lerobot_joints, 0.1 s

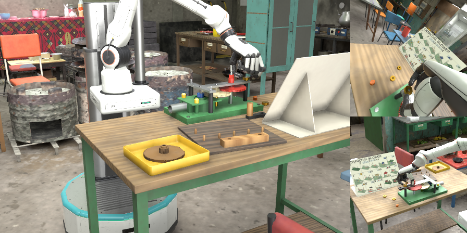R joints -45 14 103 -18 31 6, 514 457 93, 0 -1 -100, 79 61 0, 17, tips 25 39 155, 25 93 156, 9 62 105, -14 57 94, -30 55 85. Torso joints 405. Base. Camera 1936 -418 440, -89 34 -29, 36 93 -1
{"j1.pos": -44.9, "j2.pos": 14.2, "j3.pos": 102.5, "j4.pos": -17.8, "j5.pos": 31.3, "j6.pos": 6.1, "grip.pos": 12, "thumb_x.pos": 24.6, "thumb_y.pos": 39.4, "thumb_z.pos": 154.8, "index_x.pos": 24.7, "index_y.pos": 92.7, "index_z.pos": 156.3, "middle_x.pos": 8.9, "middle_y.pos": 61.8, "middle_z.pos": 105.2, "ring_x.pos": -13.9, "ring_y.pos": 57.3, "ring_z.pos": 93.8, "little_x.pos": -30.0, "little_y.pos": 55.3, "little_z.pos": 84.8, "t1.pos": 405.1, "forward.pos": 0.0, "left.pos": 0.0, "turn_left.pos": 0.0}

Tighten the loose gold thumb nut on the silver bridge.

{"j1.pos": -44.7, "j2.pos": 14.2, "j3.pos": 102.5, "j4.pos": -17.7, "j5.pos": 31.3, "j6.pos": 6.0, "grip.pos": 8, "thumb_x.pos": 24.6, "thumb_y.pos": 42.4, "thumb_z.pos": 154.8, "index_x.pos": 24.7, "index_y.pos": 87.2, "index_z.pos": 156.3, "middle_x.pos": 8.9, "middle_y.pos": 61.8, "middle_z.pos": 105.3, "ring_x.pos": -14.0, "ring_y.pos": 57.4, "ring_z.pos": 92.9, "little_x.pos": -29.5, "little_y.pos": 55.3, "little_z.pos": 84.4, "t1.pos": 405.2, "forward.pos": -0.1, "left.pos": 0.0, "turn_left.pos": 0.0}
